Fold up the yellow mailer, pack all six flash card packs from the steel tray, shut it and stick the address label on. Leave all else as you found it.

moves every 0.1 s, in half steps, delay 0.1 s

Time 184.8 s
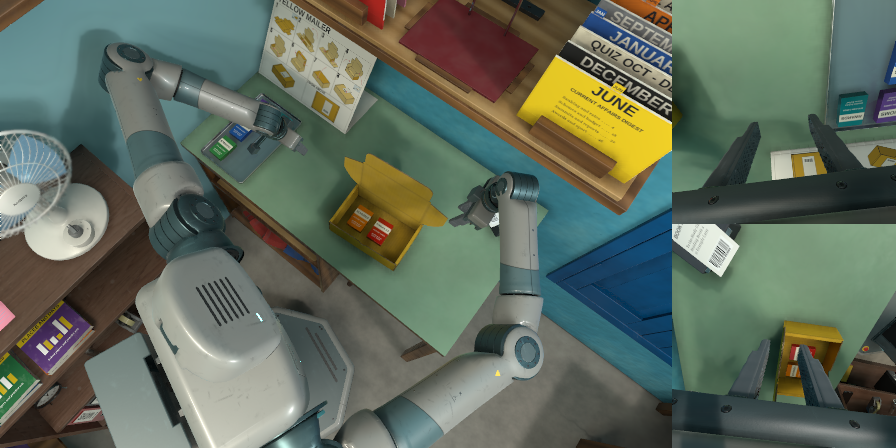C570 R582782360479597515442500418040e581723266 L466813437521594526421500562068e382703416

L434510631502502499500
L436520628502502499500
L439532621502502499500
L449542603
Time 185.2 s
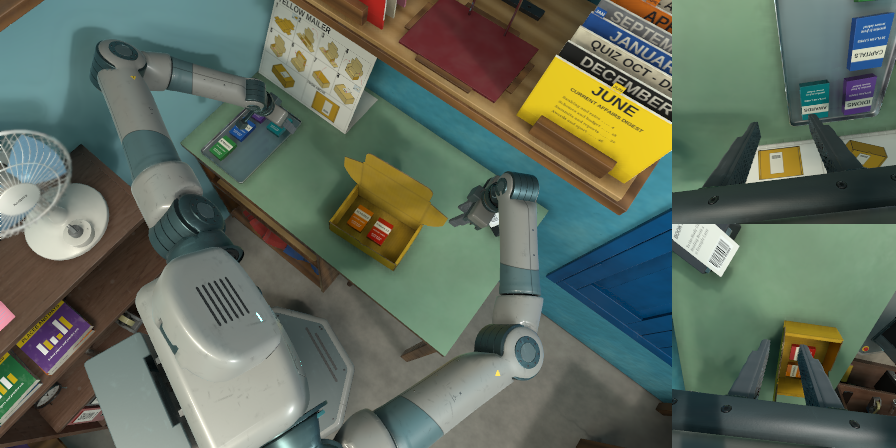C570 R582782360479597515442500418040e581723266 L456816458521594526422500563068e379699415

L460546579
L474534549
L485518526
hold
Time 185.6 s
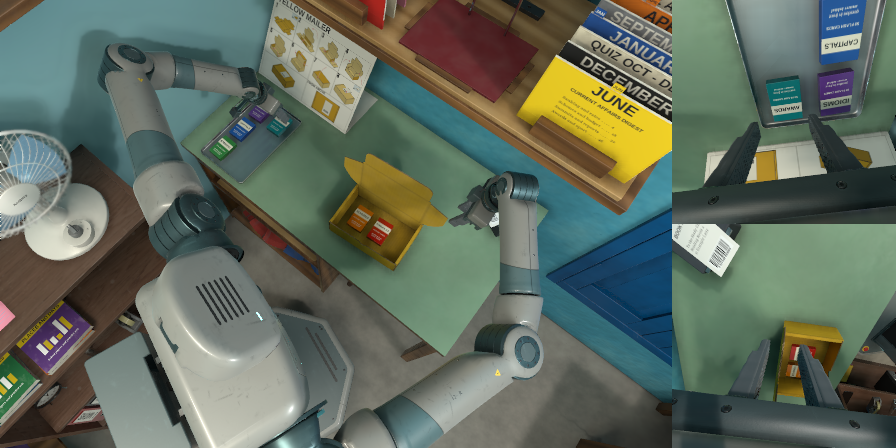C570 R582783360479597515442500418040e581723266 L450822470522594526422500563068e381703415

hold
hold
hold
L501532497
L500566500
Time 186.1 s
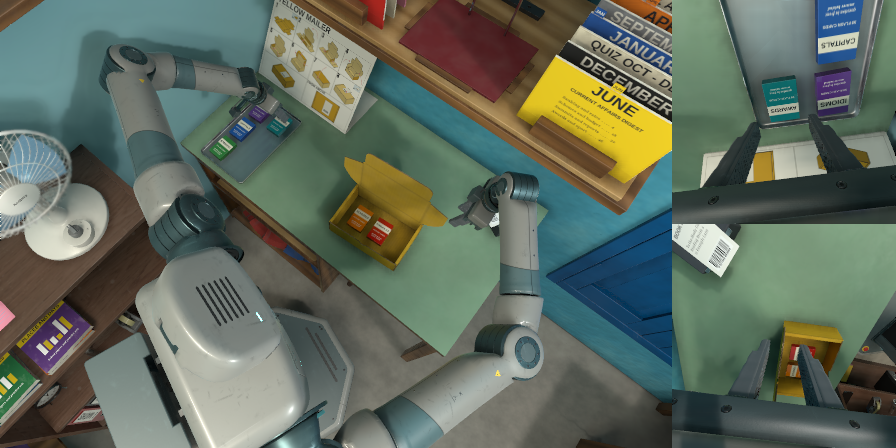C570 R582782360479597515442500418040e581723266 L450823471522594527422500563068e382704416

L501592497e542560511
L499594498
L501570497
L499542498
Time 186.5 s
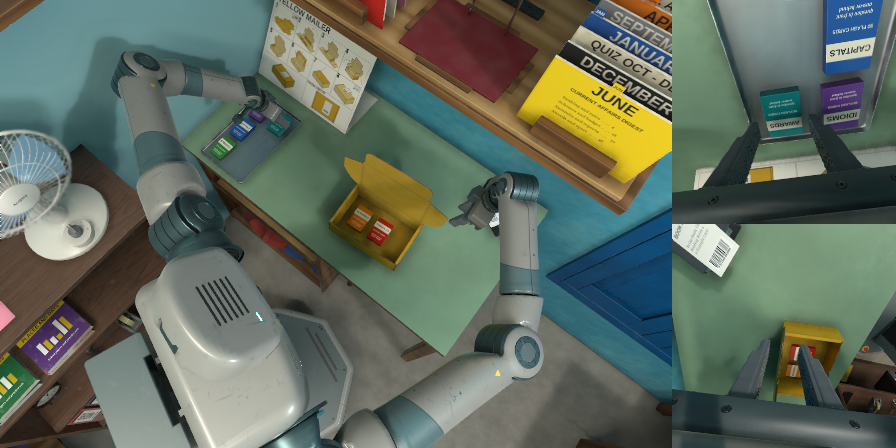C570 R582782360479597515442500418040e581723266 L450835471522594526422500563068e387711417

hold
hold
hold
L501498497500500500460
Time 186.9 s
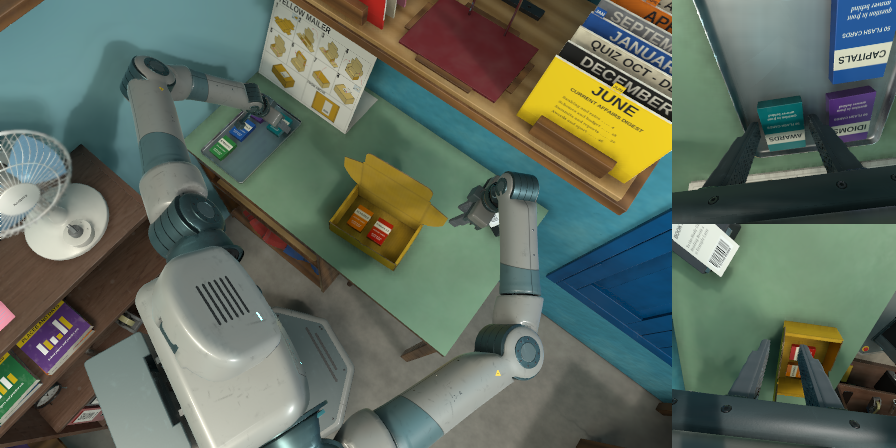C570 R582782360479597515442500418040e581723266 L450841471521594527422500563068e389715417

L501498497500500500460
L501498497500500500460
L501498497500500500490
L501498497500500500490
L501498497500500500490
L500492496
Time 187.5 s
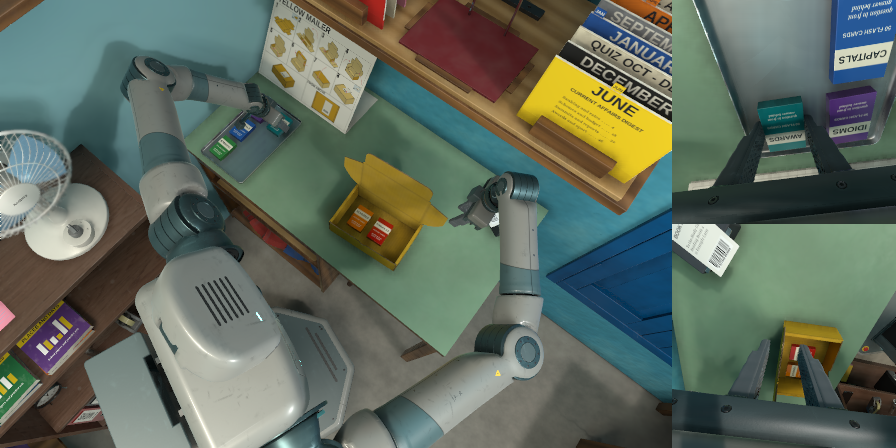C570 R582782360479597515442500418040e581723266 L450841471521594527422500563054e389715417

L504456491
L509416480
L516388462
L525384439
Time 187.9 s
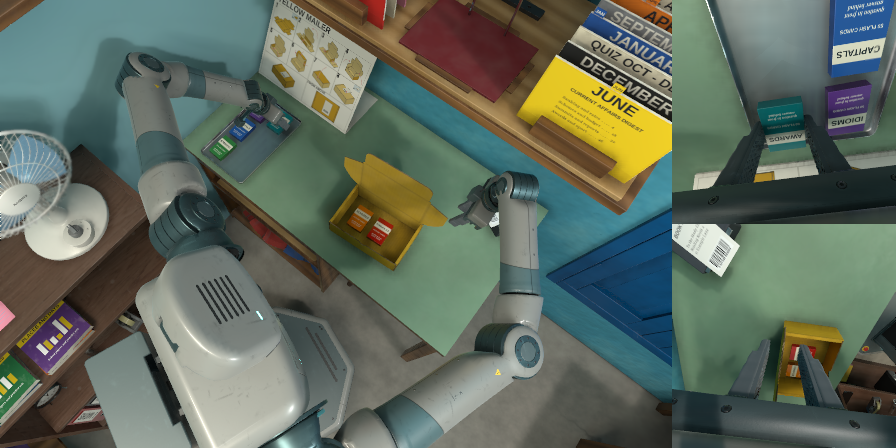C570 R582783361479597515442500418040e581723266 L451834470521594527422500563054e387712417

L537400416500498500500
L545418399
L552442384500498500500
L559460376500498500500
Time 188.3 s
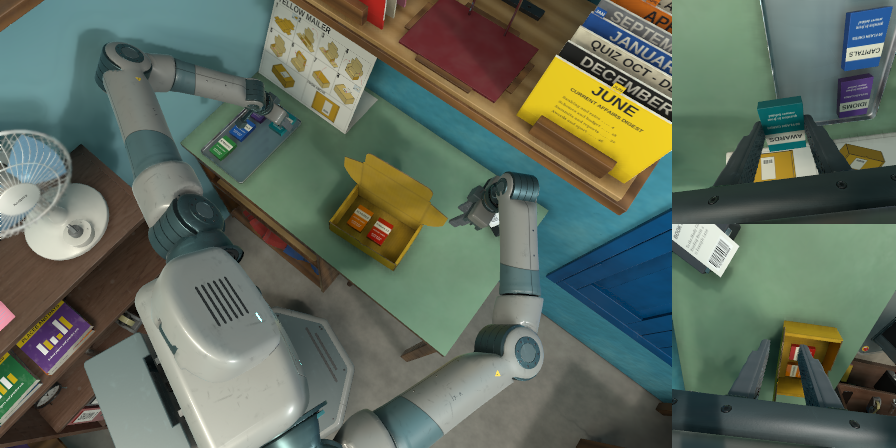C570 R582782360479597515442500418040e581723266 L457819458521594527422500562054e381702415

L561474367
L563480363
L565484362499498498500
L565486362
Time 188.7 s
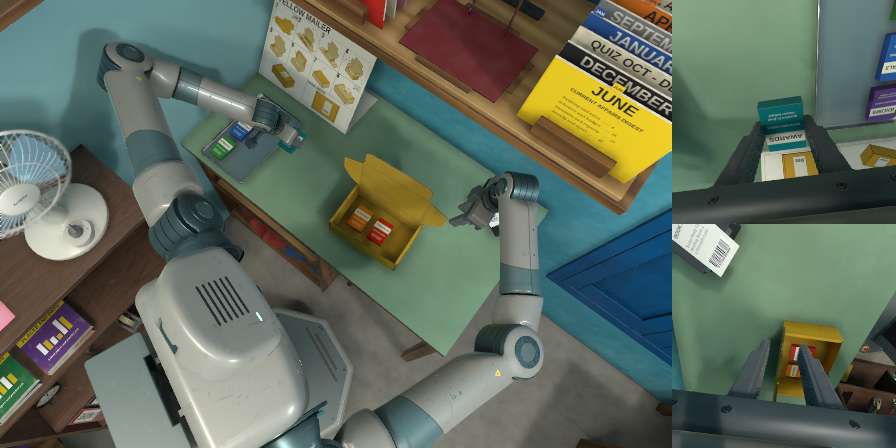C570 R582783360479597515442500418040e581723266 L466815437520594527421499562054e381702415

L565488362500498500500
L566488364500498500500
L569488369e572576516
L575490375500498500500e586582517
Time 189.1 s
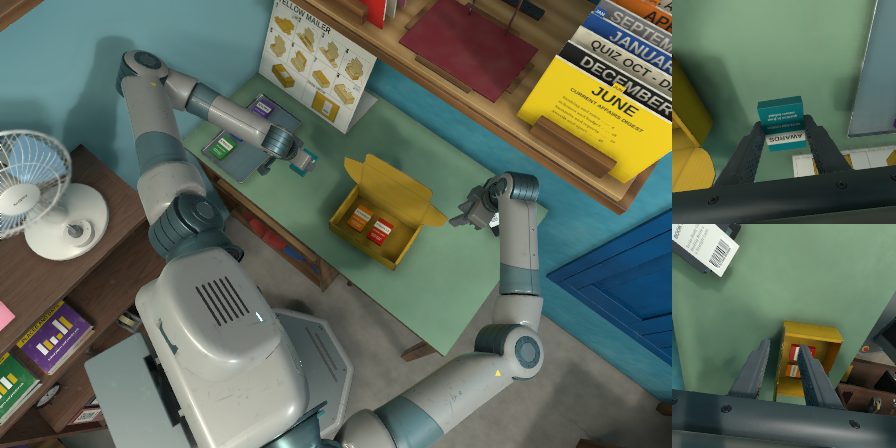C570 R582782360479597515442500418040e581723266 L476813416520594527420499561054e388710417

L582492382e603590513
L591494389500498500500e616598507
L599496398e629598502
L608498406500498500500
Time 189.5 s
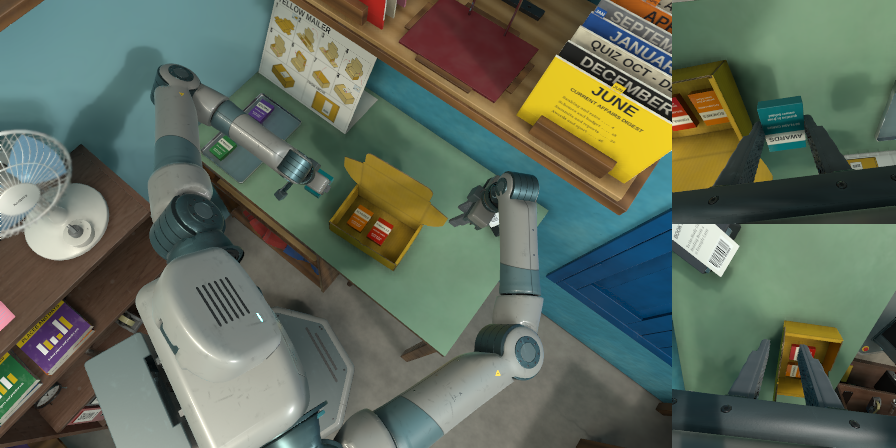C570 R582782360479597515442500418040e581723266 L489813398520594527420500560054e402724419

L615500413500498500500
L623502421
L628502426502498499500
L633502430e654564462
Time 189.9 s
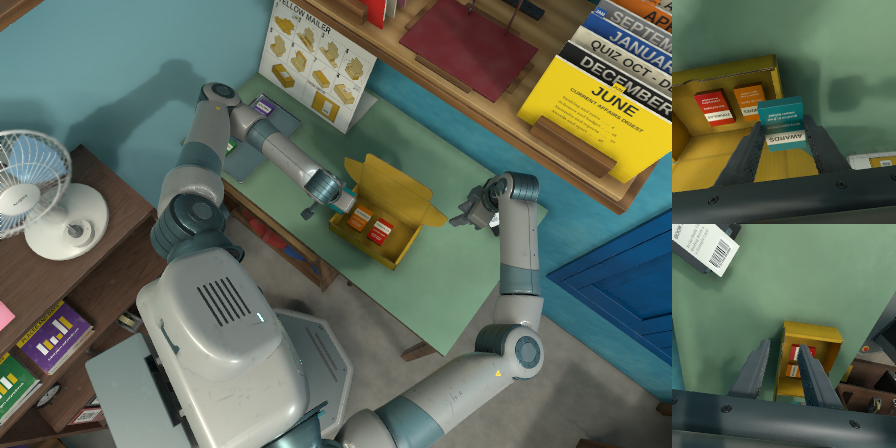C570 R582783360479597515442500418040e581723266 L507813385519594527419499559054e424739418

L633504433e650552457
L628506433499498498500e643542453
L607514445
L581520456
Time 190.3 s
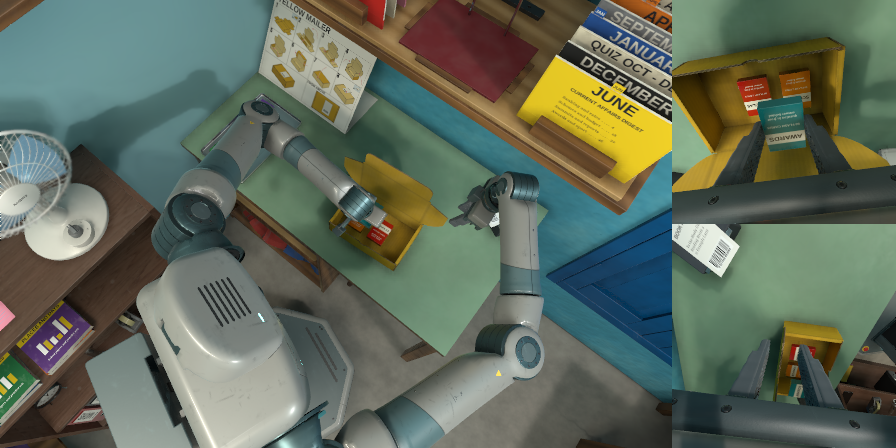C570 R582783360479597515442500418040e581723266 L527814374519594528418499558054e447748411

L548518472502500499500
L524512485
hold
hold
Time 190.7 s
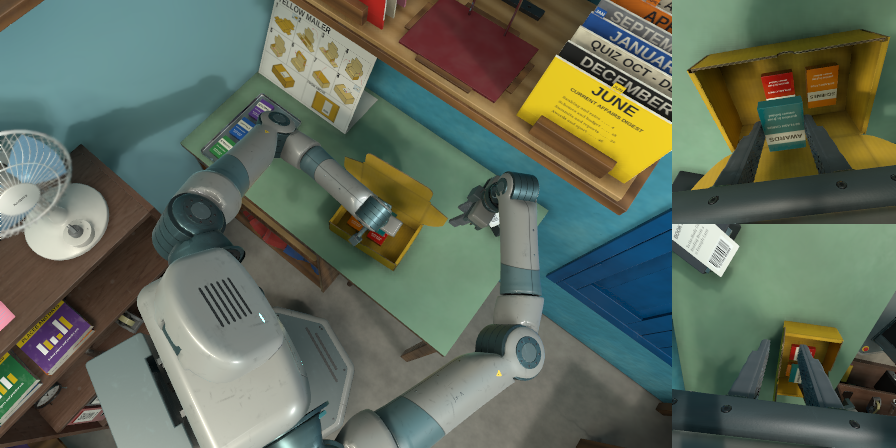C570 R582783360479597515442500418040e581723266 L535817370519594528418499558054e458752406

hold
hold
L501528497
L499558498
L498582497
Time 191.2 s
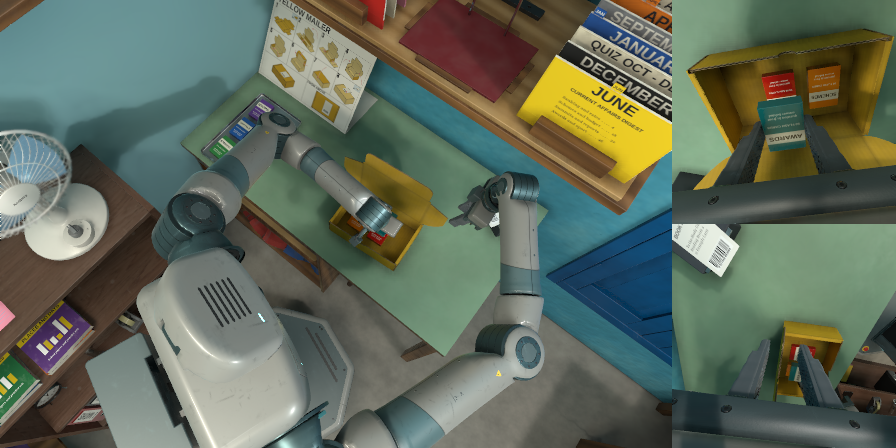C570 R582782360479597515442500418040e581723266 L536819370519594528418499558054e458753405

L499584498e491530482
L498574497e495524484
L499558498
L498538497
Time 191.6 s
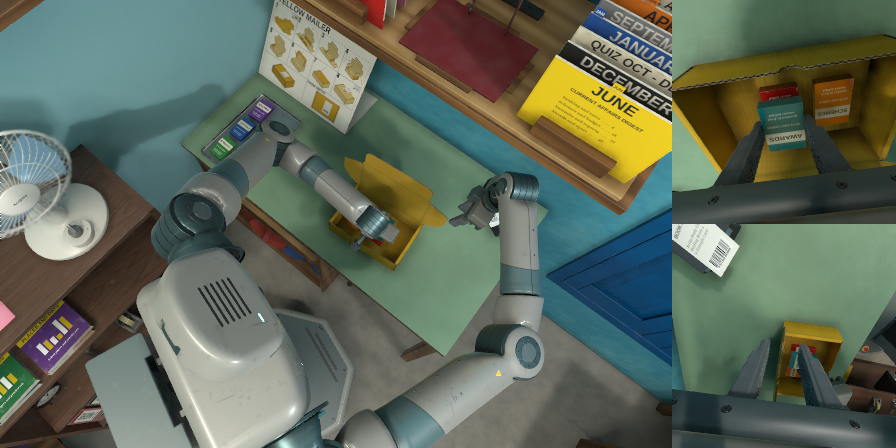C570 R582783360479597515442500418040e581723266 L536832370519594528418499558054e456758403

L499520498500500500515
L501508497500500500514
L501502497
hold
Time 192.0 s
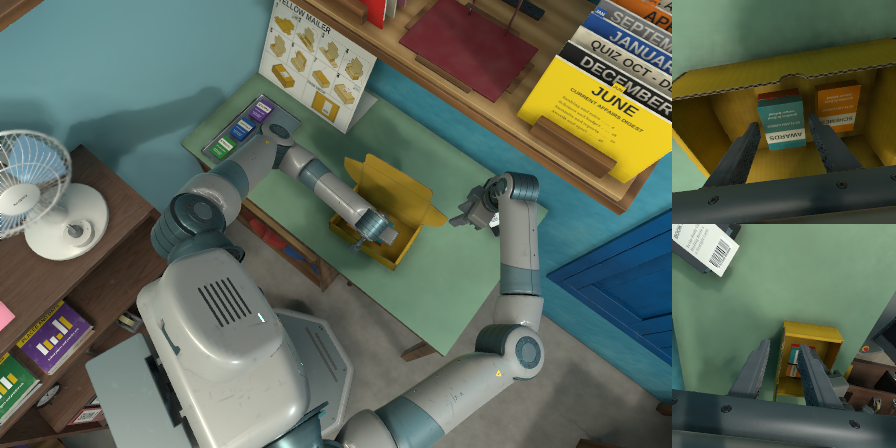C570 R582782360479597515442500418040e581723266 L536836370519594528418499558068e456759401

L499492498
L499460498
L499420498
L501388497
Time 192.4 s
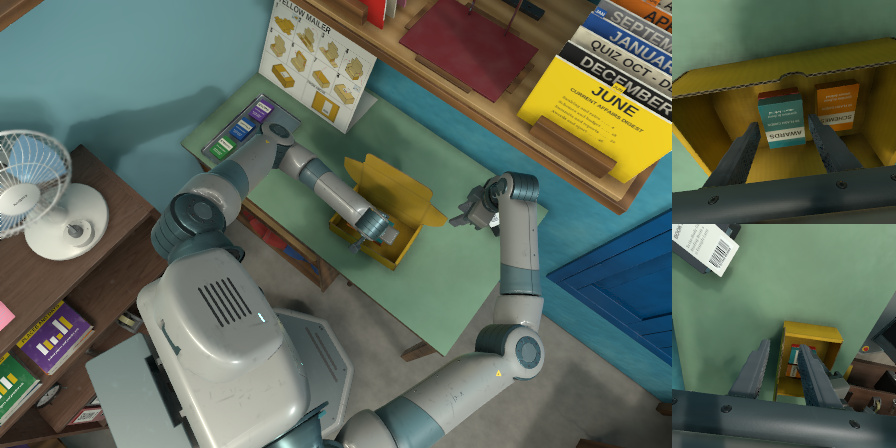C570 R582783360479597515442500418040e581723266 L536834370519594528418499558068e456759402

L491380501e509454530
L457406518500500500500e475452539
L419440537e428454547
L387468553e390454550
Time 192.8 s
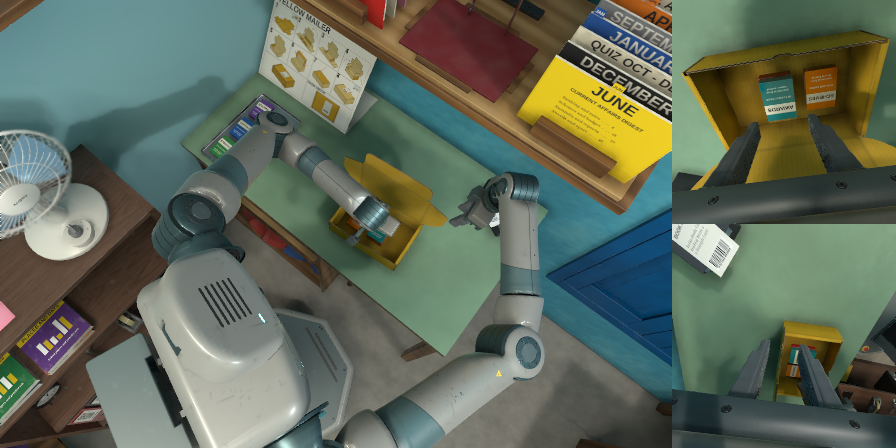C570 R582783360479597515442500418040e581723266 L533817371520594528418500558068e456753406

L371480558500502500500e369452547
L366484561e360444543
L366486561e356436538
L368488564
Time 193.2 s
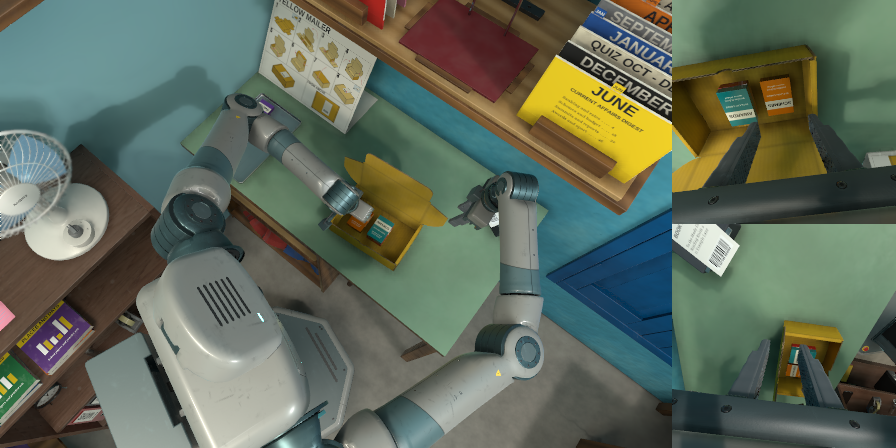C570 R582782360479597515442500418040e581723266 L513814381520594528419500558068e437745414

L371488565501502502500
L374490570
L376490573
L379492581500502500500
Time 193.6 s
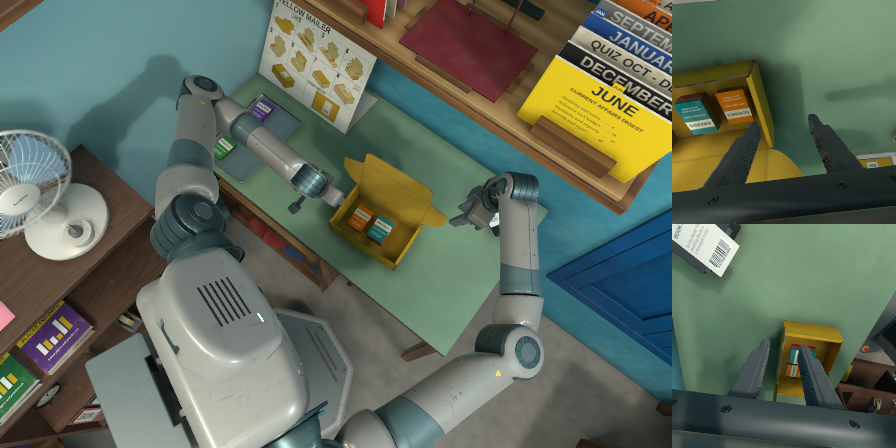C570 R582782360479597515442500418040e581723266 L494813392520594528419500559068e414733419

L383494585
L387496590500502500500
L390496595
L392498599500502500500
